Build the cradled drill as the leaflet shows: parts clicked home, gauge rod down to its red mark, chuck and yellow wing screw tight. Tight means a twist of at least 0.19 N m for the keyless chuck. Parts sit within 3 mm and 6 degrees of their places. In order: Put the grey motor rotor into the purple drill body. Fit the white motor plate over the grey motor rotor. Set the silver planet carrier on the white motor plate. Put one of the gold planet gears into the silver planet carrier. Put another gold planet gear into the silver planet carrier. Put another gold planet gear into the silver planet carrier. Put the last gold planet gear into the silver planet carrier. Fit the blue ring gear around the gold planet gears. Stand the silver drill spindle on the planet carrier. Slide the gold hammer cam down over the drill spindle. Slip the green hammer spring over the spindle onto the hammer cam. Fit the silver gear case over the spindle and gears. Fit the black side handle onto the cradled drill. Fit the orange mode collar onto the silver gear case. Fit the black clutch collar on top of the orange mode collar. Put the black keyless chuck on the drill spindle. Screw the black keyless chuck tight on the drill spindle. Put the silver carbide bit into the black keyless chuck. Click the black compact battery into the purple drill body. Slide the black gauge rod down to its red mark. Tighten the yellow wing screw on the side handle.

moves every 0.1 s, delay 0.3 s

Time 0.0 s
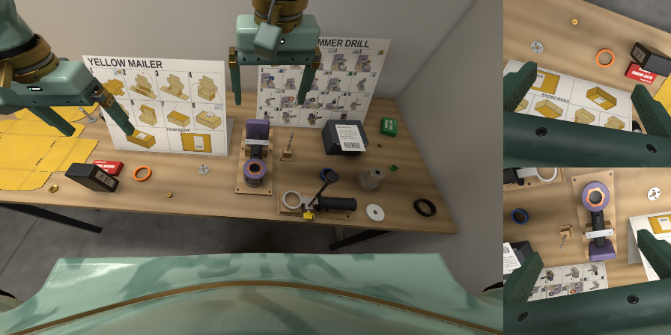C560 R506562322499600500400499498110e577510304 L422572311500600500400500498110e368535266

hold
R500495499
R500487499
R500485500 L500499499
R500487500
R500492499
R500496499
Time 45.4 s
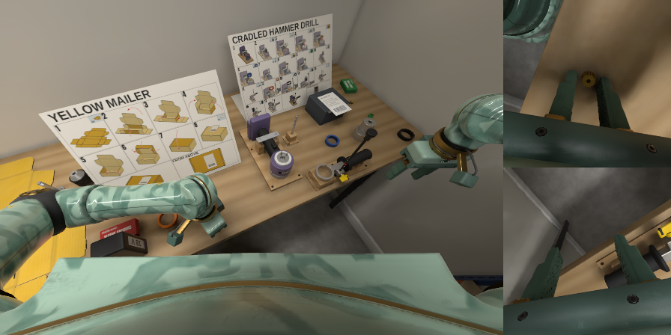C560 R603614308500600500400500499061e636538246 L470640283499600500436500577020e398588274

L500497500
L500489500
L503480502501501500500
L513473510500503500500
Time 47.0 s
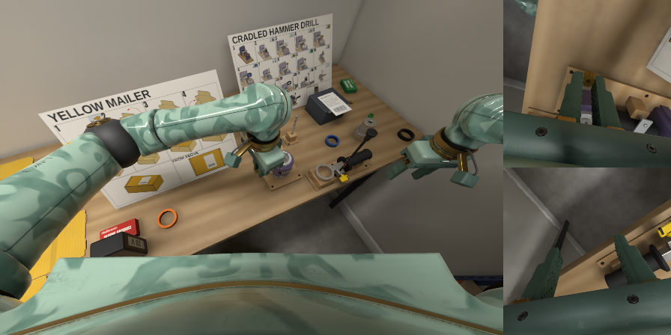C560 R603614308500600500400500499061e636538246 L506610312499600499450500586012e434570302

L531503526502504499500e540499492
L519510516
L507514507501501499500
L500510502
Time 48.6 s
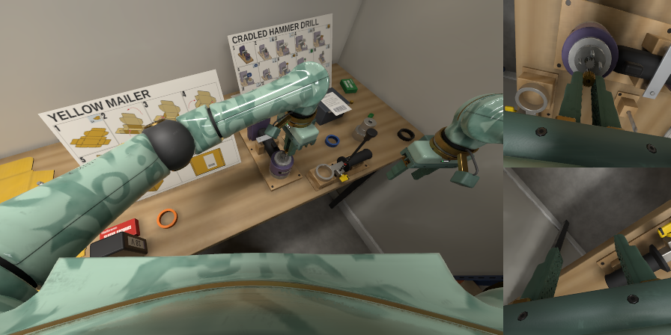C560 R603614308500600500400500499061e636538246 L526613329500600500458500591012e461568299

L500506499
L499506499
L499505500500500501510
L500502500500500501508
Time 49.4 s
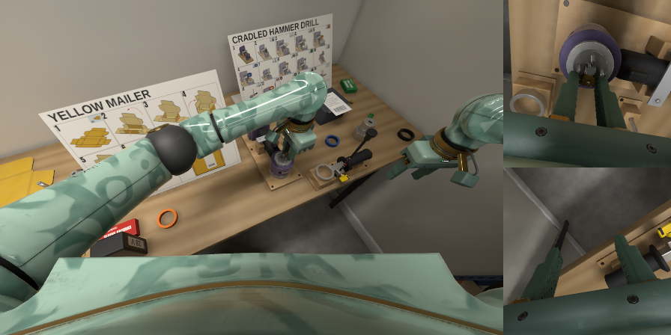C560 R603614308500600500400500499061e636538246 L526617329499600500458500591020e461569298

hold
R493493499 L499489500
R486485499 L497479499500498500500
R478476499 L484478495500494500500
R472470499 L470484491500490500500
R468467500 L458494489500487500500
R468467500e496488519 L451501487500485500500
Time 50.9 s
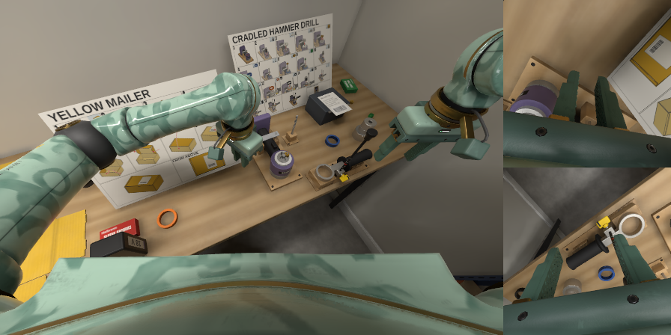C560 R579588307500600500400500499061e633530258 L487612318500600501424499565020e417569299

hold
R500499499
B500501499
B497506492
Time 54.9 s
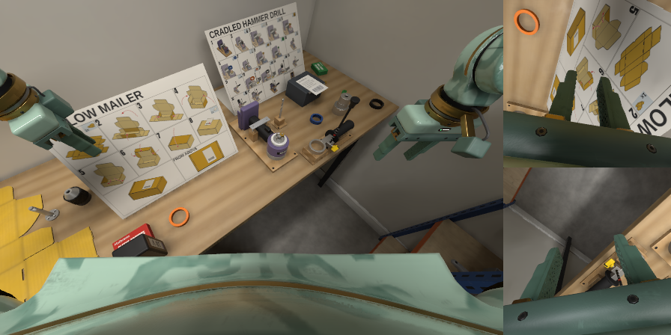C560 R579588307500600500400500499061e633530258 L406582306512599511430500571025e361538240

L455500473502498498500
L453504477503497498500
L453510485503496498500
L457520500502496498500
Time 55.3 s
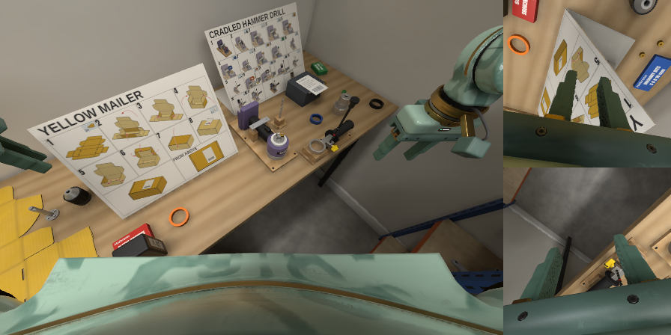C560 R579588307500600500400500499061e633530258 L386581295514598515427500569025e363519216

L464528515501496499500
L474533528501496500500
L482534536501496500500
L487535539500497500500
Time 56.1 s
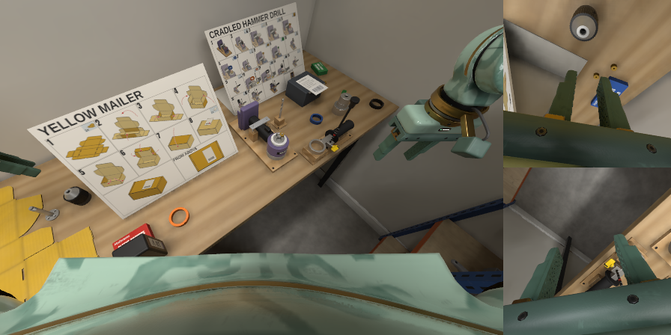C560 R579588307500600500400500499061e633530258 L360604309516596521420501560025e360532229

L505533538501497501500
L518527530501501501500
L528520521501505500500
L528516514500505500500e506509516
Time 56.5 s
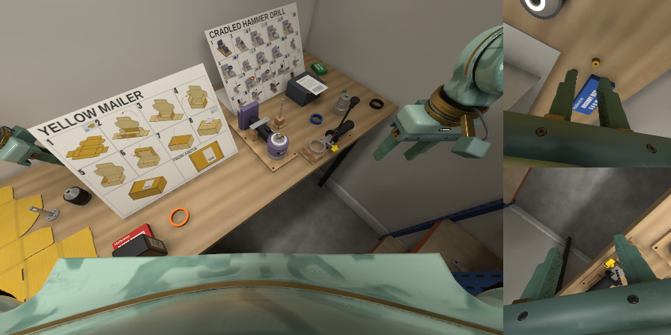C560 R579588307500600500400500499061e633530258 L358619326516596522417501556025e362546245

L522516510500503500500
L515515507
L508513503
L504507501
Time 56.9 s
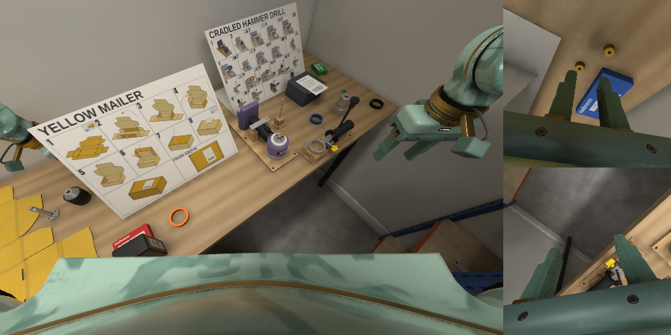C560 R579588307500600500400500499061e633530258 L368627333517596521421500561025e365551253

hold
hold
hold
L501506502
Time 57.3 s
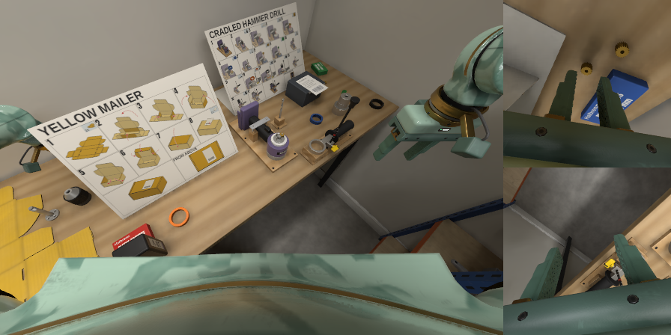C560 R579588307500600500400500499061e633530258 L371631334517596522421500562025e366553254

L503513503
L504515503
L502514501
L501512500
L500509500
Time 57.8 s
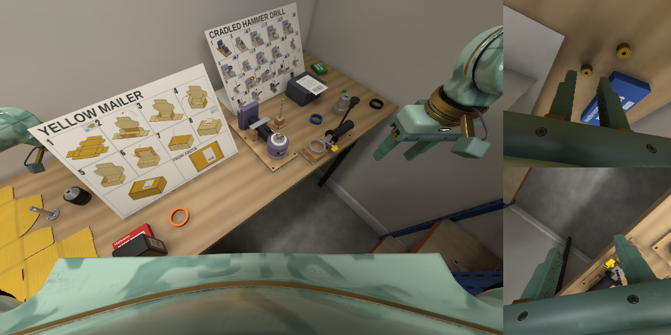C560 R579588307500600500400500499061e633530258 L371635335517596521421501562025e367556256

hold
hold
hold
hold
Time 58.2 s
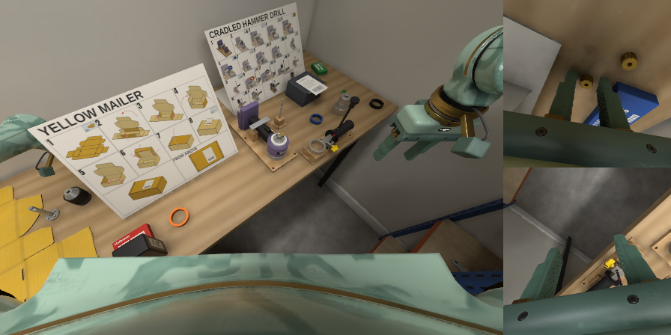C560 R579588307500600500400500499061e633530258 L372639335517596522421500561025e368558257

hold
L500501500
L500502500
L500503500
L500500500
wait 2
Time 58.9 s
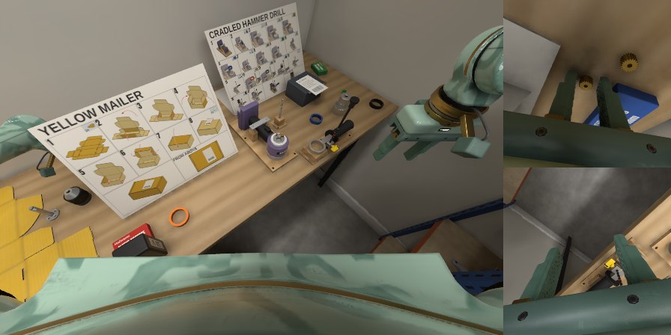C560 R579588308500600500400500499061e633530258 L371639335517596522421500561025e368558258

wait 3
L500499499
L500499499500500500475
L500499499
hold
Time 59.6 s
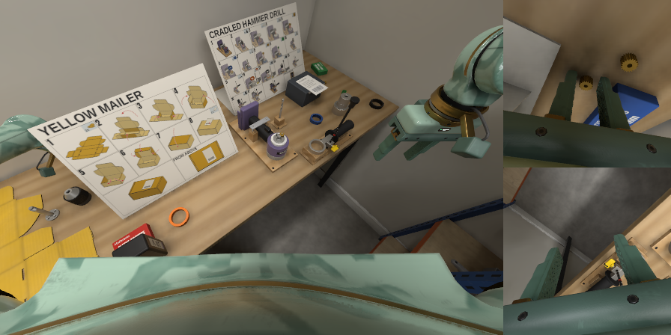C560 R579588307500600500400500499061e633530258 L372639335517596521421500562025e368558257

hold
L500497500
L500488499
L498478498500501500500
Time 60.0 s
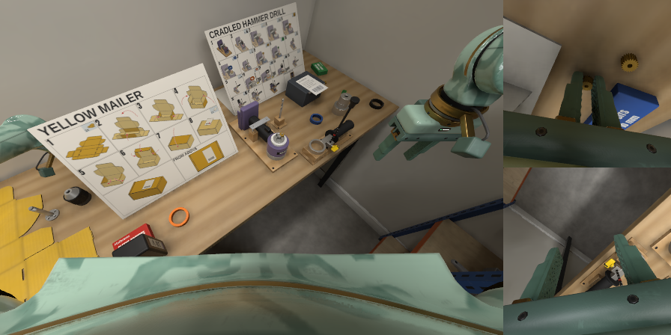C560 R579588307500600500400500499061e633530258 L372639335517596521421500562012e368558257

L487470491500504500500
L477466483500507500500
L475464475500509500500
L479464471500509500500
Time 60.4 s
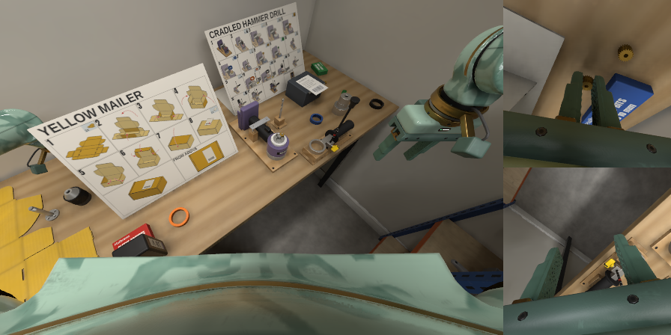C560 R579588307500600500400500499061e633530258 L369631333517596521423500563012e365553254

L488463466
L497462463
L504463462
L508464461
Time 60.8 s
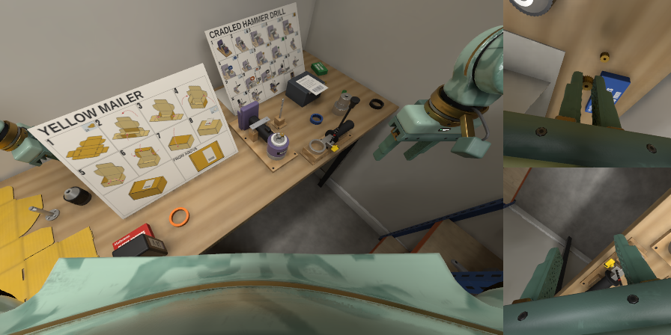C560 R579588307500600500400500499061e633530258 L361615321519596520430499571012e361543242

L510464461
L512464462
L518465465e509475463
L526466472
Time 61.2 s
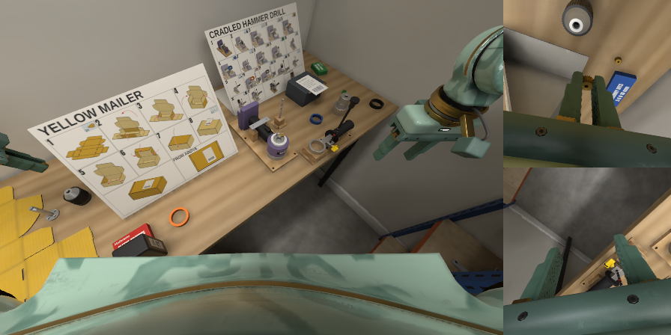C560 R579588307500600500400500499061e633530258 L363599305519596520430499572012e361528224

L537472486499501499500
L545480500499503499500
L548489513500504499500
L548496522500504499500
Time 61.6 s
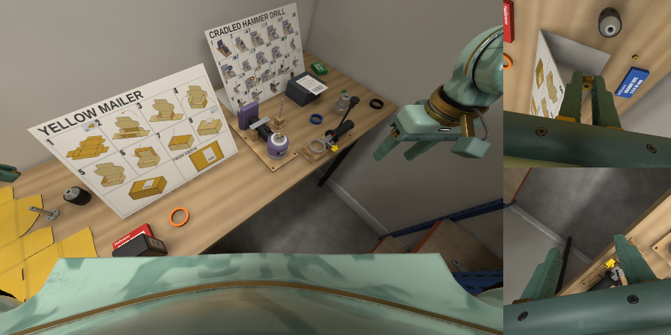C560 R579588308500600500400500499061e633530258 L374585294519596519430499572012e364519212

L547499525500503499500
L547499526500503499500
L548499526500504500500
L547500525500504500500
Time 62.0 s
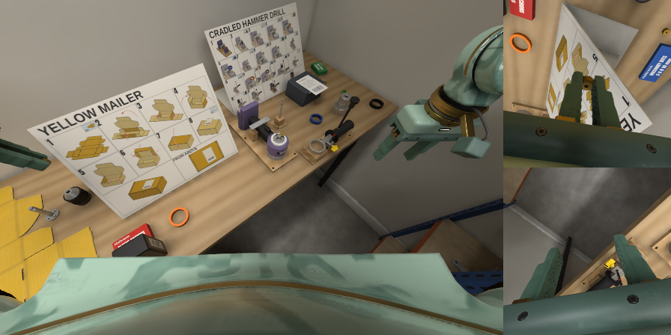C560 R579588307500600500400500499061e633530258 L395582302520596518434500575012e361524223

L547501524501503500500e509544555
L548502523501503500500e515536555
L550504520
L550506518
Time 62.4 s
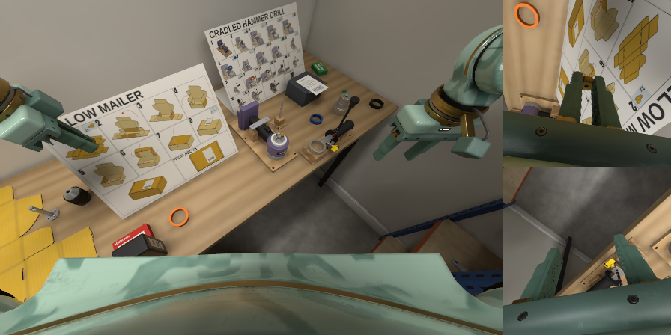C560 R579588307500600500400500499061e633530258 L415582313521596517438500579012e362543246

L550508516
L549510515
L550511513
L550511513
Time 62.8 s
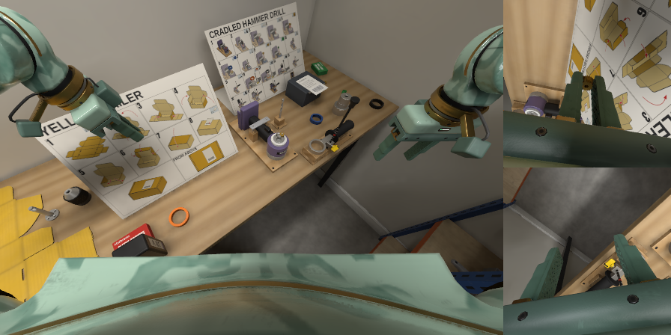C560 R579588307500600500400500499061e633530258 L434584320522596516440500580012e369552263

L550511513
L550512512e540515530
L550512512e542515527
L549512512e543512524
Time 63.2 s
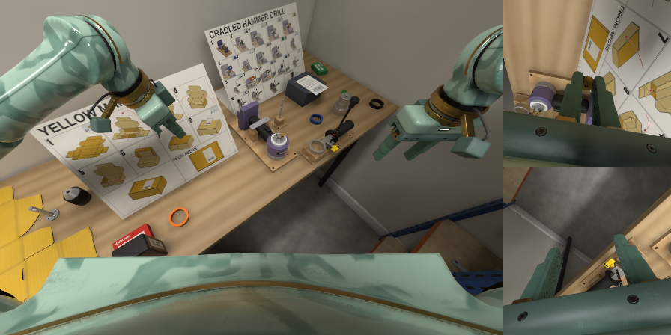C560 R579588307500600500400500499061e633530258 L459590327521596516440500580012e387559285

L549511513e543509521
L550512513e545509518
L550512513e546509514
L549512513e547508511
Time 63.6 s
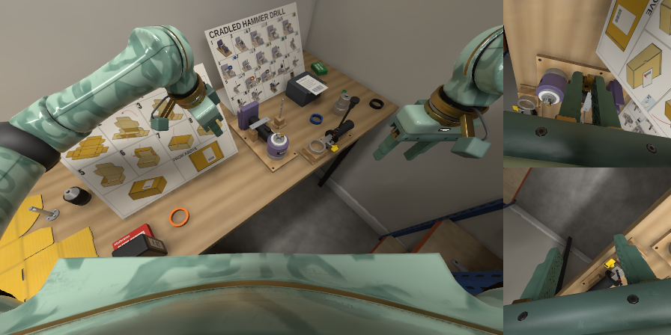C560 R579588307500600500400500499061e633530258 L481595333521596516440500580012e406564296

L549512513
L548513513
L543515511
L534518509
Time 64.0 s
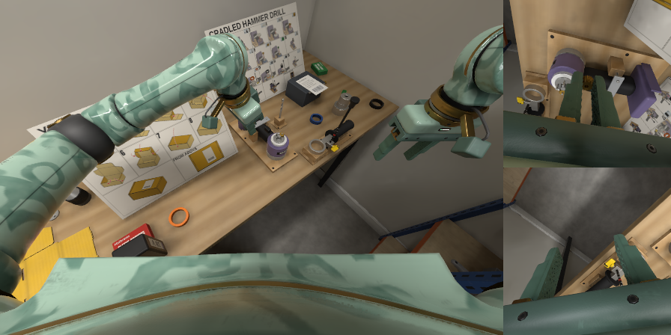C560 R579588307500600500400500499061e633530258 L502600339521596516440500580012e427567302

L518519505
L505517502
L499510501
hold
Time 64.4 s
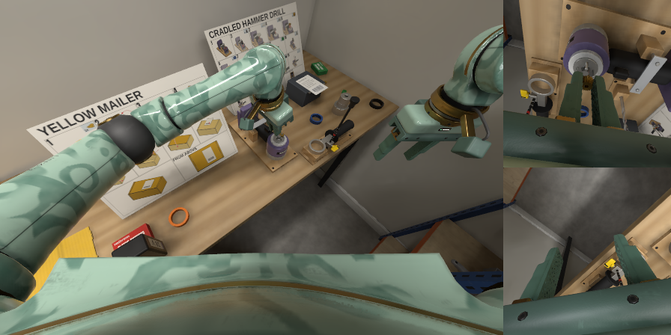C560 R579588307500600500400500499061e633530258 L517607343521596517440500580012e442569302

hold
hold
hold
L499502500
L500505500
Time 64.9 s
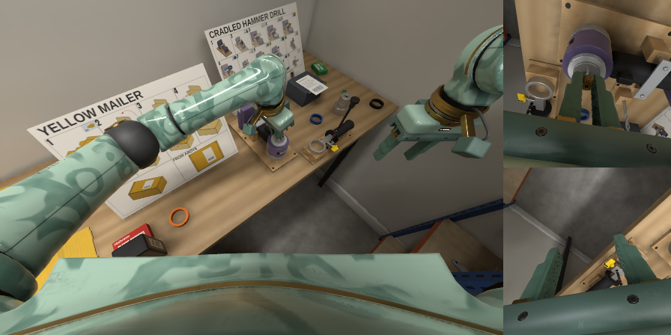C560 R579588307500600500400500499061e633530258 L517610343522596517440500580012e442570301

L500506500
L500505500
L500504500
L500505500
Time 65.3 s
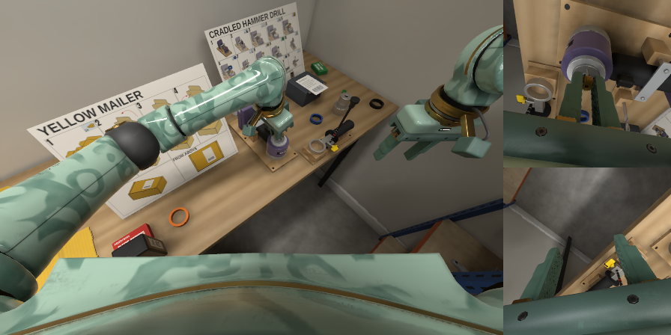C560 R579588307500600500400500499061e633530258 L517611343522596517440500580012e442571301

L500505499
L499505499
L499505500
L500505500500500499510
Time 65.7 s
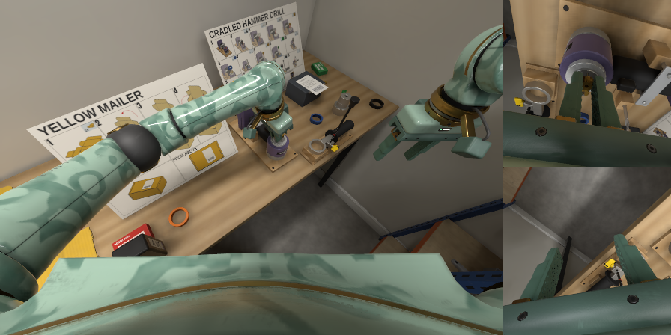C560 R579588307500600500400500499061e633530258 L517614343522596517440500580012e442572300

L500503499500500500508
hold
hold
hold
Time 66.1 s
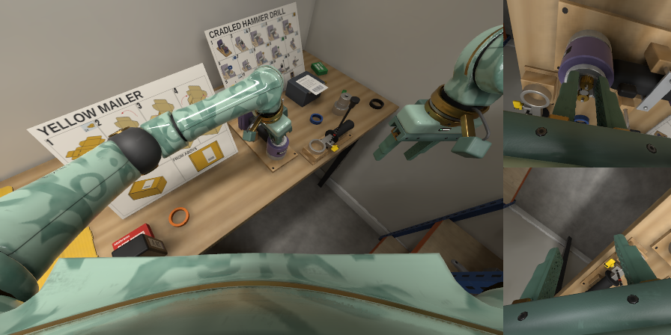C560 R579588307500600500400500499061e633530258 L517616343522596517440500580020e442573300

hold
L500488500
L498477499
L487475496
L474478493500499500505
L461482490499499500500
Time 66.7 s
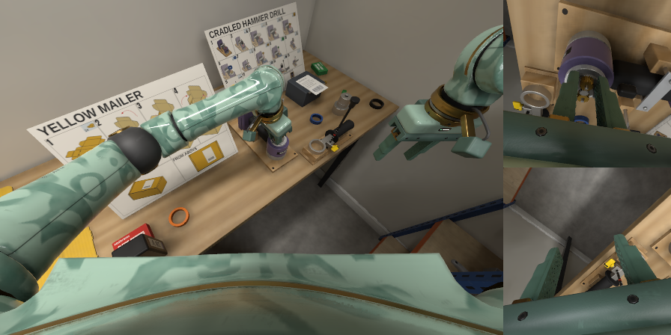C560 R579588307500600500400500499061e633530258 L517614343522596517440500580020e442572300

L453485488499499500500e456498496
L450486486499498501500e454497493
L449486485499498501500
L449486486499498501500
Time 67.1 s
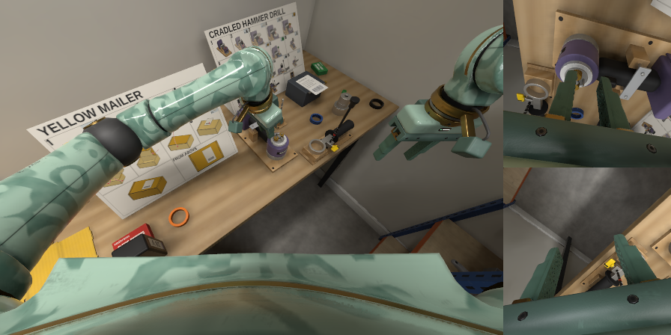C560 R579588307500600500400500499061e633530258 L505604340522596517439500579025e426569301

L449486486498498501500
L449486486498498501500
L450486486499498501500e458489479
L449486486499498501500e460489476
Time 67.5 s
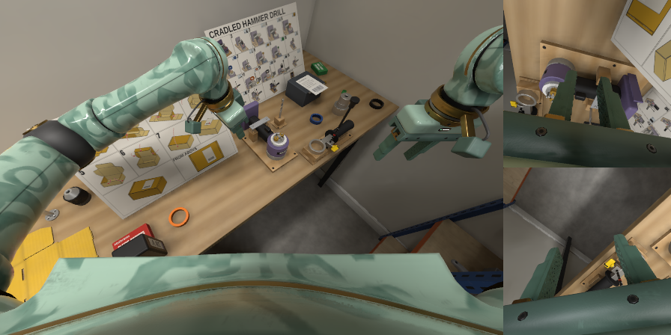C560 R579588307500600500400500499061e633530258 L483598334521596517436500577025e406565296

L449486486e460487473
L449486486499499501500e462485470
L450486486499498501500
L450486486499498501500
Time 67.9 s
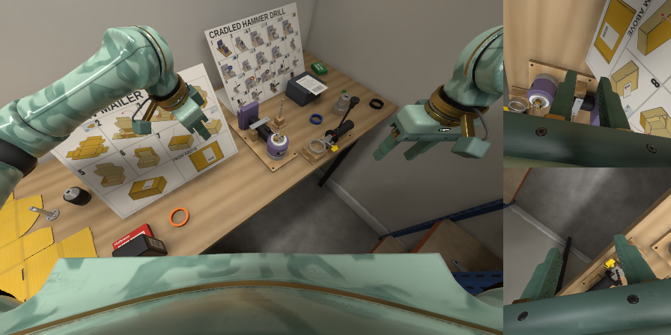C560 R579588307500600500400500499061e633530258 L464592329520597517434500576025e392562288

L449486486499498501500
L449486486499498501500
L449487486499498501500
L450489484499498501500
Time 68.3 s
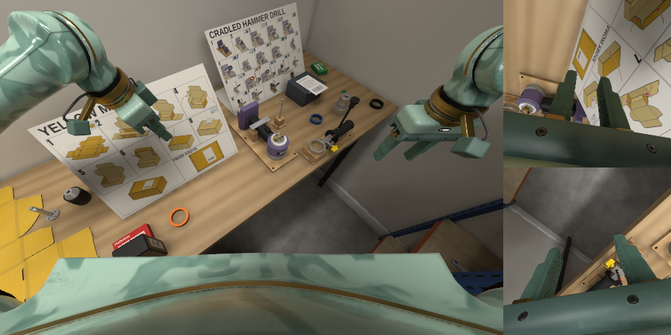C560 R579588307500600500400500499061e633530258 L440585322518597517433500574025e372553270

L450491481499498501500
L451493478499498501500
L453496475499497501500
L454500472499497501500
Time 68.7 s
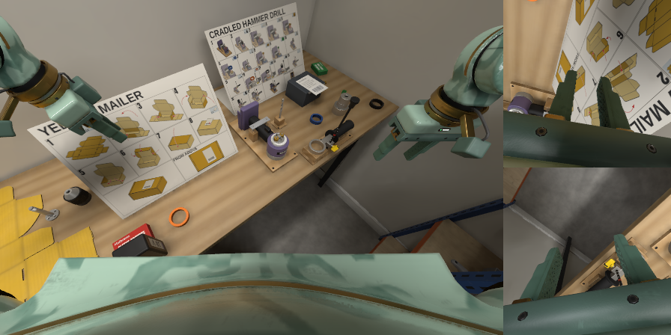C560 R579588307500600500400500499061e633530258 L418580315517597516430500572025e363543250

L456502470498497501500
L457504469498497501500
L457506470499497501500
L456511474499497501500
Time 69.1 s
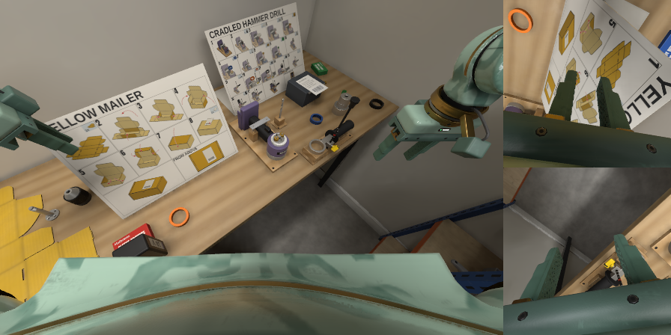C560 R579588307500600500400500499061e633530258 L400579306515598516428500569025e360532232

L455517480499496502500
L459526495499494502500e500505496
L464533510498493502500
L471537522498492501500
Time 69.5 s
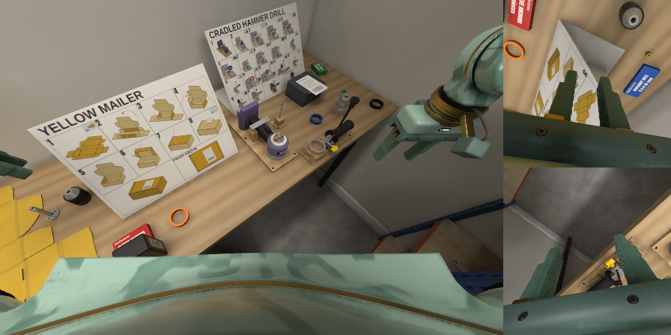C560 R579588307500600500400500499061e633530258 L378583292513598515424500566025e364519212

L478539529499492501500
L482539533499493502500
L484538535499493502500
L486537536500493501500
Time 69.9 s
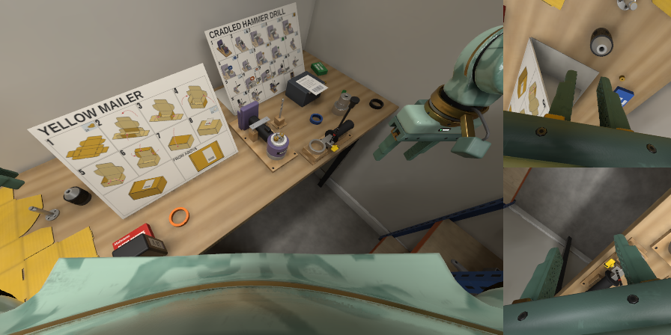C560 R579588307500600500400500499061e633530258 L364597297510599513418501557025e361527221

L488537538500494501500
L493534540499494502500
L499530542498493502500
L508524540498494502500
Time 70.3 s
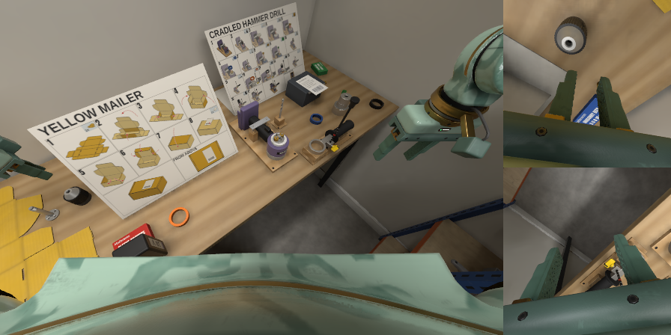C560 R579588307500600500400500499061e633530258 L356614311508599513413501548025e360540238

L515520534498495502500
L513516522
L507514510
L502508502
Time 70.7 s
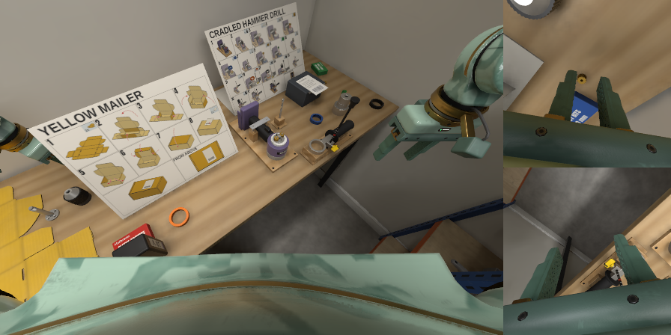C560 R579588307500600500400500499061e633530258 L356626327505599510409501541025e366552255

L501503500
hold
hold
hold
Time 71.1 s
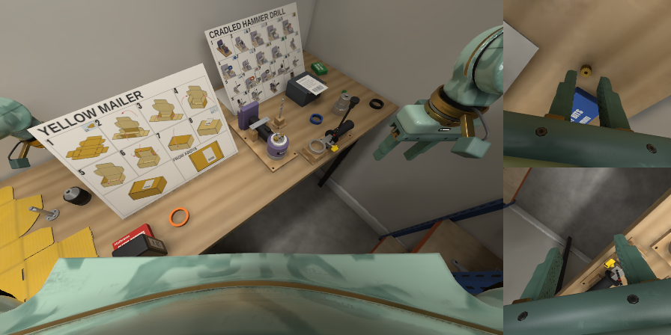C560 R579588307500600500400500499061e633530258 L359631332504599509408500539025e367555258

hold
L500507499
L500514499
L500516500
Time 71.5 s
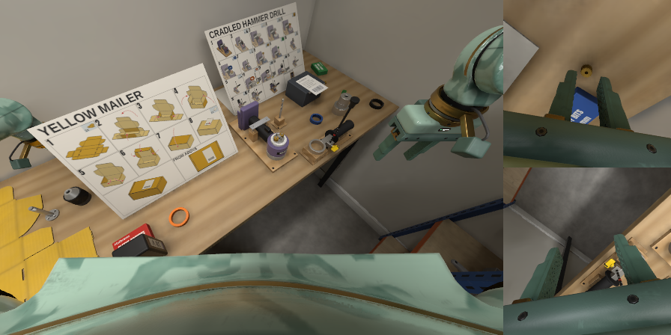C560 R579588307500600500400500499061e633530258 L359631332504599510408500539025e367555258

L500514500
L500511499
L500509499
hold
